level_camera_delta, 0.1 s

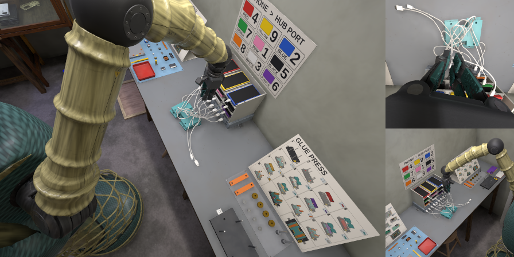R 137 714 572, -5 100 -2, -27 1 96, 11. Base. Camera 943, 9 87 48, 100 -10 0

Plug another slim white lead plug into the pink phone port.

R499512541501489500495 B500500500
